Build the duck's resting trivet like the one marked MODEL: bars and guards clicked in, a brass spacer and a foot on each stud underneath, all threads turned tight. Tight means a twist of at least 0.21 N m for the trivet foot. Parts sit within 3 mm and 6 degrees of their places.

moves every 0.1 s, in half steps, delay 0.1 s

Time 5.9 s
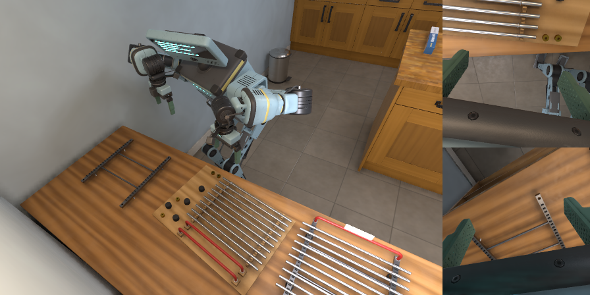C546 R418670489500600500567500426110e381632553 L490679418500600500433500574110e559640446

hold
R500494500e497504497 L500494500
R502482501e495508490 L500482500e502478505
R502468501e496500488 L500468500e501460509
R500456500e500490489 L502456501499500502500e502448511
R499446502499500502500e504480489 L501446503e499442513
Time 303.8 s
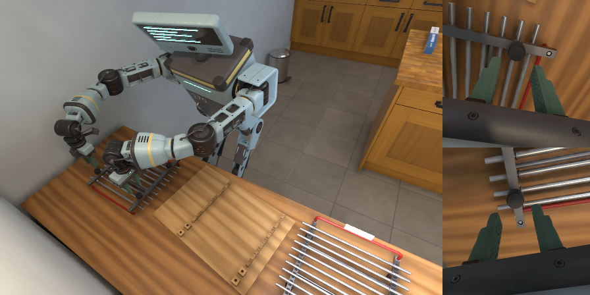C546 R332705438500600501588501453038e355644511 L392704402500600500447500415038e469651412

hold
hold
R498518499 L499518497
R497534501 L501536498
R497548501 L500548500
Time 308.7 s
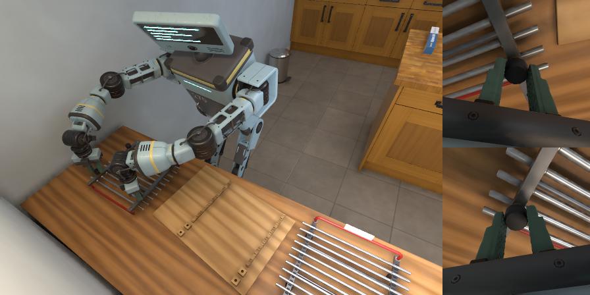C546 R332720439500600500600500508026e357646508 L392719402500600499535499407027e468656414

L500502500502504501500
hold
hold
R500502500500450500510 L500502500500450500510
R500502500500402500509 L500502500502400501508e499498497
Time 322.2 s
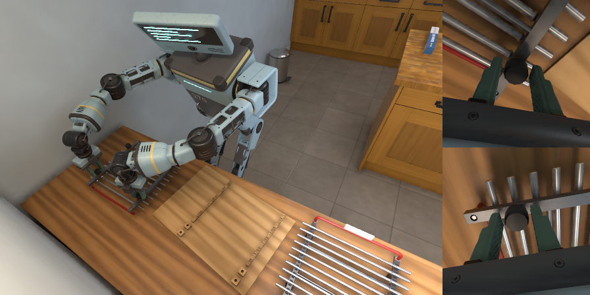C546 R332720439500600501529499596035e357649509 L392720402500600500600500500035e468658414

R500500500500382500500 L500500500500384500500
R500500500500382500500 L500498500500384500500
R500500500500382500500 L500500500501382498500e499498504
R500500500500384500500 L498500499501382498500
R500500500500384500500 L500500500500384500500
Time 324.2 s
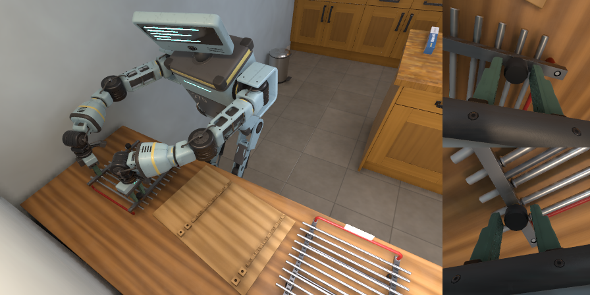C546 R332721439500600500583500444035e356652510 L392720402499600499469499405035e468660414

R500498500500476500500 L500500500500476500500
L500500500500496500500
R500500500
hold
R500500500500508500465 L500500500500508500465
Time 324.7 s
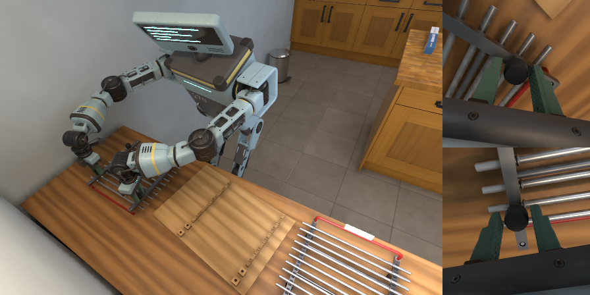C546 R332720439500600500589500453035e356652510 L392720401500600500480499402035e468660414

R500500500500550500500 L500500500500550500500
R500500500500594500500 L500500500500594500500e500492500
R500500500500614500500 L500500500499612502500
R500500500500616500500 L500500500499616502500
R500500500500616500500e501492496 L500500500499618502500
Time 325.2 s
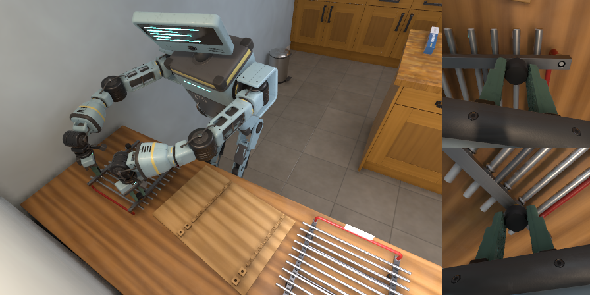C546 R332720439500600500528501404026e356652510 L391720401500600500416500446026e468659414

R500500500500618500500 L500500500499618502500
R500500500500618500500 L500500500499618502500e501494498
R500500500500618500500 L500500500499618502500
R500500500500618500500 L500500500499616502500
R500500500500616500500 L500500500499616502500
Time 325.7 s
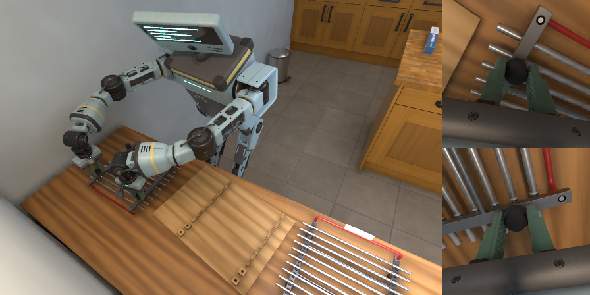C546 R332720439500600500434500425026e356651510 L391720401500600499409501542026e468658415

R500500500500616500500 L500500500499618502500e504494495
R500500500500618500500 L500500500501618503500
R500500500500618500500 L500500500501618503500
R500500500500616500500 L502500501501616503500
R500500500500616500500e501492496 L502500501502616501500e501494498
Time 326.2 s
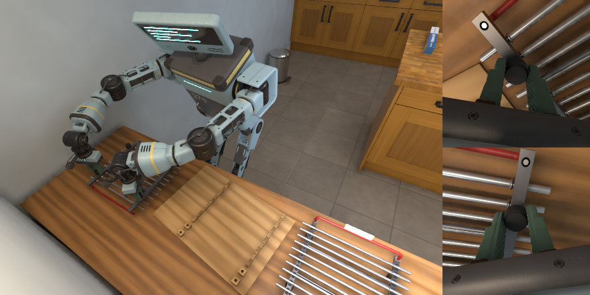C546 R332721439500600501406499535026e356651509 L391720402500600499508501600026e468658414

R500500500500618500500 L502500501500618500500
R500500500500618500500 L500500500500618500500
R500500500500618500500 L500500500500616500500
R500500500500618500500 L500500500500616500500e500496500
R500500500500616500500 L500500500500618500500
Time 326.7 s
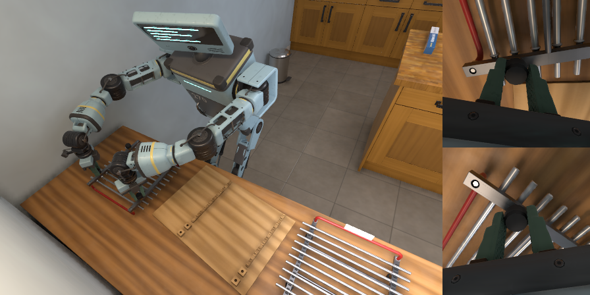C546 R332721439500600501490499600026e357649509 L391720402500600499593500538026e468657414

R500500500500616500500 L500500500500618500500
R500500500500618500500 L500500500499618502500e501496498
R500500500500618500500 L500500500499618502500
R500500500500616500500 L500500500499616502500
R498500499500616500500 L500500500499616502500
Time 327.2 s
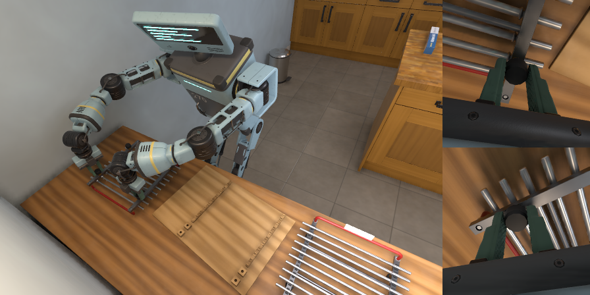C546 R332721439500600501584500554026e357648509 L392720402500600499575499434026e468657414

R498500499500610500500e501490496 L500500500499610502500e501496498
R498500499500570500500 L500500500502568501500
L500500500502524501500
hold
hold
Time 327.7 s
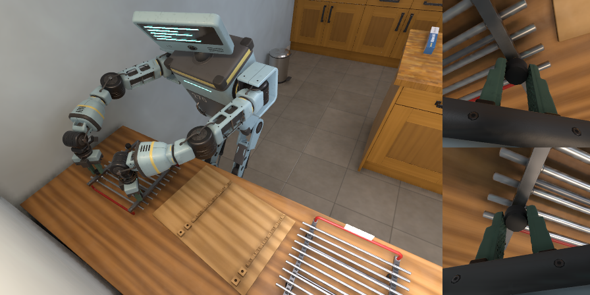C546 R332721439500600501600500503026e357647508 L392720402500600499531499405026e468657414

R498500499500452500510 L500500500502452501510
R498500499500402500508 L500500500502402501509
R500500500500384500500 L500500500500386500500e501500498
R502500501500384500500 L500500500500386500500
R502500501500386500500 L499500502500384500500
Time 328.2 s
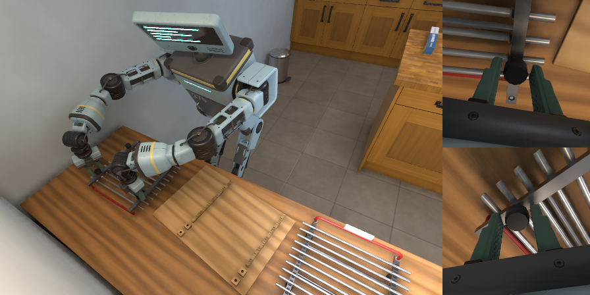C546 R332721438500600501567500574034e357648509 L391720402500600499589500455035e468657414

R500502500500386500500 L500500500501384498500e499498502
R500502500500384500500 L500500500500384500500
R500500500500384500500 L500500500500384500500
R500498500500384500500 L500500500502386501500
R500500500500384500500 L500500500500386500500e497498501
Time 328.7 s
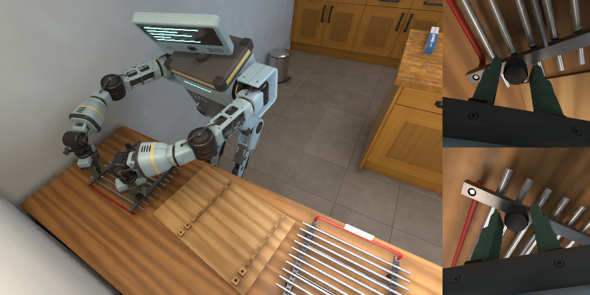C546 R332721439500600501466499594034e357650509 L391720402499600499581501559035e468658414

R500500500500386500500 L500500500501384498500
R500500500500386500500 L500500500501384498500
R500502500500384500500 L500502500500384500500e500500500
R500500500500384500500 L500500500500386500500
R500500500500384500500 L500500500500386500500
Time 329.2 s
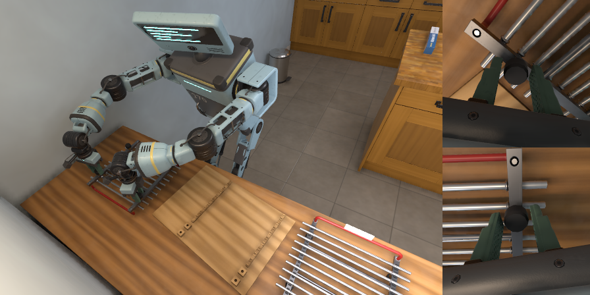C546 R332721439500600501403499524034e357651509 L391720402500600499496501600035e468658414

R500500500500386500500 L500502500500384500500
R500500500500386500500 L500500500502384501500e499500497
R500500500500384500500 L500498500502384501500
R500500500500384500500e499496497 L500500500500386500500
R500500500501384498500 L500502500501386498500
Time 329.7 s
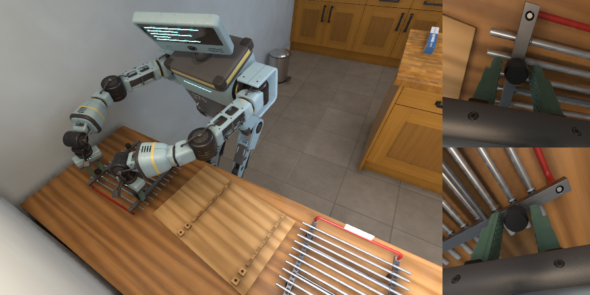C546 R332721439499600501434500425034e356652510 L391720402499600499409500542035e468658414

R500500500501384498500 L500500500501384498500e499500502
R500500500500386500500 L500500500500384500500
R500500500500386500500 L500500500500384500500
R500500500500392500500 L502500501500392500500
R500500500500432500500 L500500500500434500500e500496500
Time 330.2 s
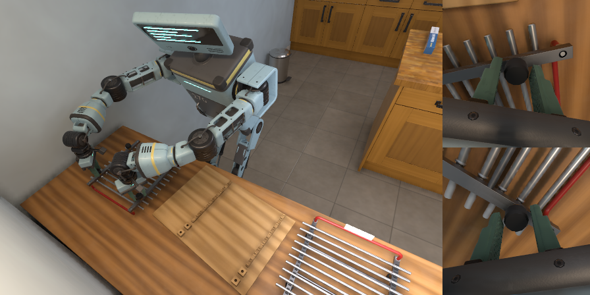C546 R332721439500600501535501406034e356652509 L392720402500600499420499439035e468659414

L500500500500478500500
L500498500500496500500
R500502500500500500500
hold
R500500500500508500466 L500500500500508500465
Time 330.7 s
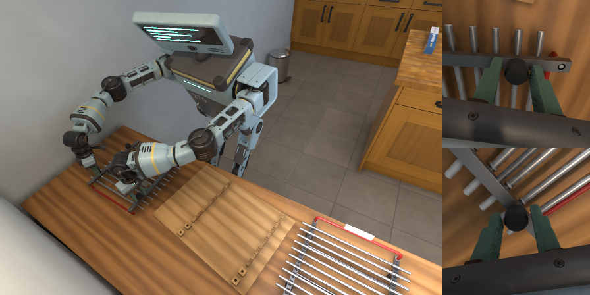C546 R332721439500600501553501415034e356652510 L392720402500600499434499425035e468659414

R500500500500546500500 L500500500500546500500
R500500500500584500500 L500500500500586500500
R500500500500602500500 L500502500500604500500
R500500500500606500500 L500500500500606500500e498496499
R500500500500608500500 L500500500500606500500
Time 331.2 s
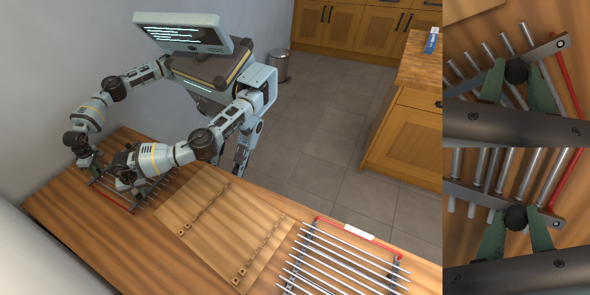C546 R332721439500600501493501400027e356652510 L392720401500600499402500479027e468659414

R500500500500602500500 L499500502500602500500
R500500500500576500500e501492498 L500500500500576500500
R500500500500550500500 L500500500499550502500
R500500500500538500500 L500500500499538502500
R500500500500536500500 L500500500500536500500e500494500
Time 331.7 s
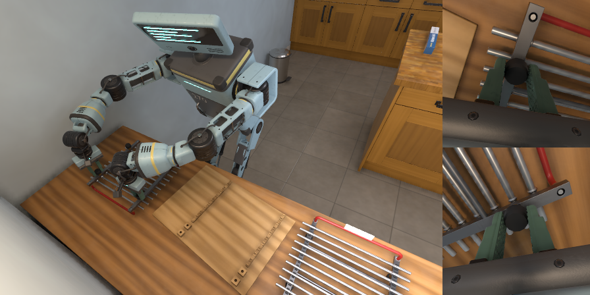C546 R332721439500600501426500432027e356651509 L391720401500600499415500552027e468659414

R500500500500536500500 L500500500500536500500
R500500500500534500500 L500500500500534500500
R500500500500534500500 L500500500500534500500
R500500500500536500500 L500500500500536500500
R500500500500536500500 L500500500502536501500
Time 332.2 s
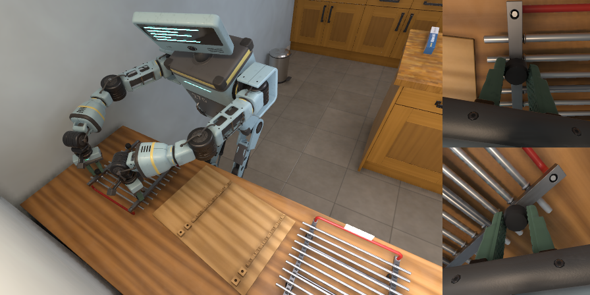C546 R332721439500600501408500461027e356651509 L391720401500600499437501577027e468658414

R500500500500534500500 L500500500502534501500
R500500500500534500500 L500500500500534500500
R498500499500540500500 L500500500500540500500
R498500499500564500500 L500500500502564501500e503494499
R498500499500592500500 L500500500502590501500
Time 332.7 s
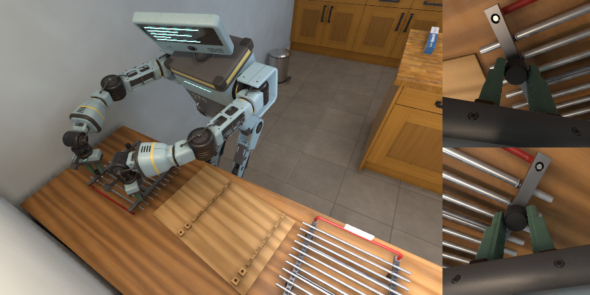C546 R332721439500600501400500502027e356651509 L391720402500600499475501597027e468658414

R498500499500604500500 L500500500499604502500
R498500499500606500500 L500500500499606502500
R498500499500606500500 L500500500500606500500e500494500
R498500499500602500500 L500500500500602500500
R498500499500578500500 L500500500500578500500
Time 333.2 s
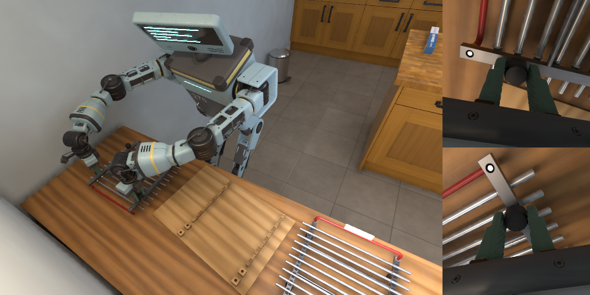C546 R332721439500600501439499579027e356650509 L391720402500600499559501581027e468658414

R500500500500484500500 L500500500500484500500
hold
hold
hold
hold
R502500501500512500500
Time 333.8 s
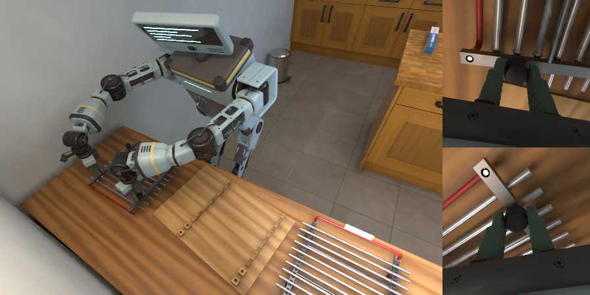C546 R332721439500600500441500580026e356650509 L391720402500600499561501579027e468658414

R502500501500524500500
R502500501500518500500
hold
hold
R502500501500520500500
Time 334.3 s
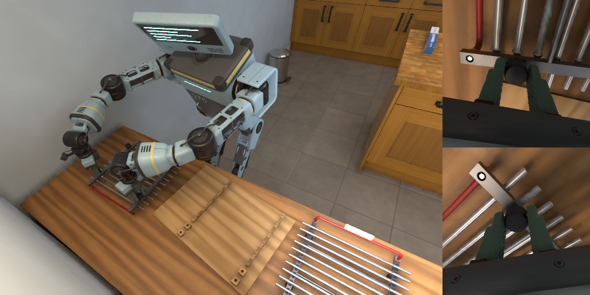C546 R332721439500600500449500586026e356650509 L391720402500600499561501579027e468658414

R502500501500536500500
R502500501501526498500
R500500500501510498500
R500500500500504500500
hold
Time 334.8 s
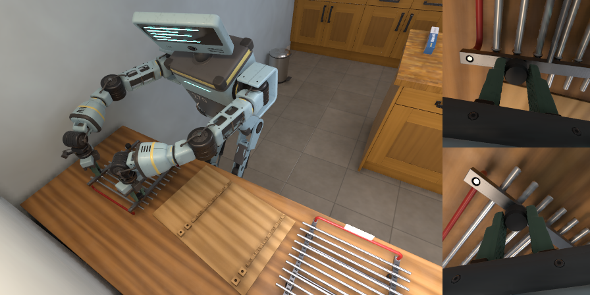C546 R332721439500600501464499593026e356650509 L391720402500600499561501579027e468658414

hold
R500500500500516500500
R500500500500528500500
R498500499500520500500
R498500499500508500500
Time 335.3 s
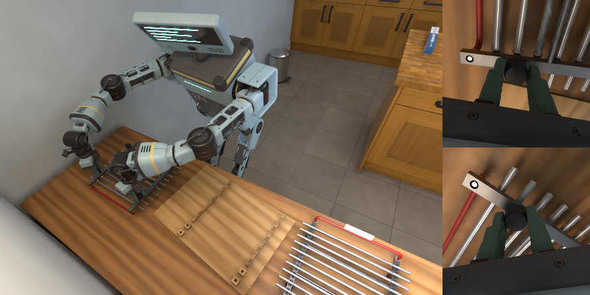C546 R332721439500600500474500597026e356650509 L391720402500600499561501579027e468658414

hold
hold
L500500500500540500500
L500502500500580500500e500494500
L500502500500594500500
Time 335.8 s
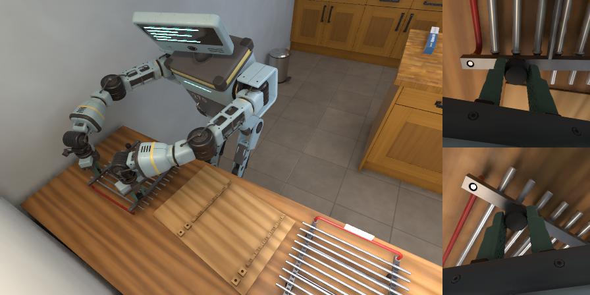C546 R332721439500600501477499597026e356650509 L391720402500600499581501558027e468657414

L500500500500594500500
L500500500500596500500
L498502499499596502500
R500500500500500500500 L500500500500488500500
hold
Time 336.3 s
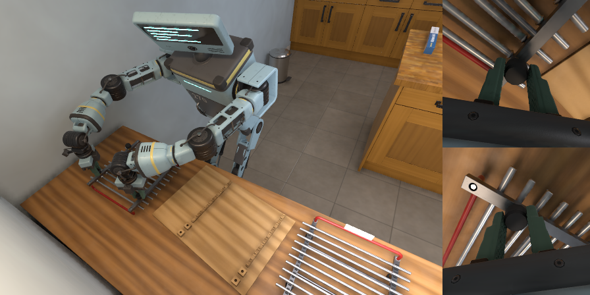C546 R332721439500600501477499597026e356650509 L392720402500600499600500492027e468658414

hold
hold
hold
L500500500500512500500
L500500500500524500500
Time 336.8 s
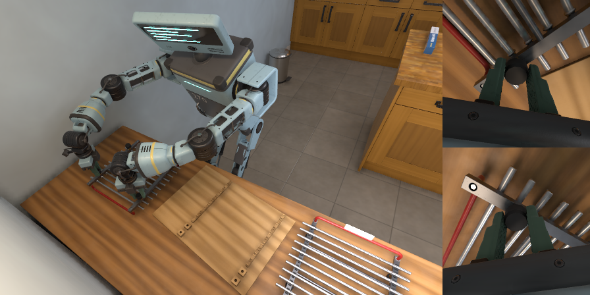C546 R332721439500600501477499597026e356650509 L391720402500600499599500513027e468658414

L500500500500518500500
L500500500500508500500
hold
hold
L500500500500512500500
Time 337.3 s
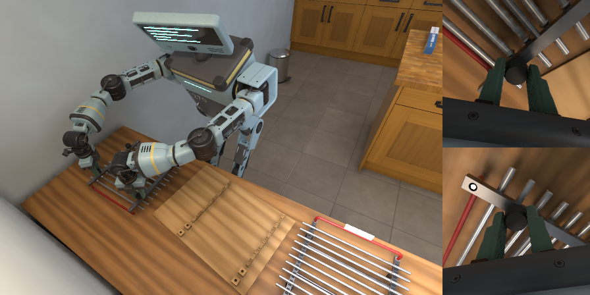C546 R332721439500600501477499597026e356650509 L391720402500600499600500503027e468658414

L500500500500520500500e498492499
L500500500500516500500
hold
hold
L500500500500522500500
